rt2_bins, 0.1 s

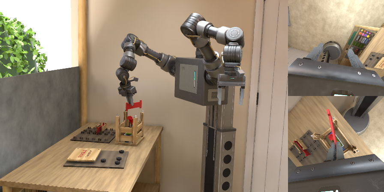R 445 -166 254, -36 -20 -91, -48 88 0, 5. L 280 610 383, -1 0 -100, 89 -46 -1, 80. Base. Camera 1182 1769 618, -39 -91 -15, -92 39 2

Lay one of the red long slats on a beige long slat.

0 124 134 128 128 128 143 255 128 128 128 128 128 128 70 128 128 128
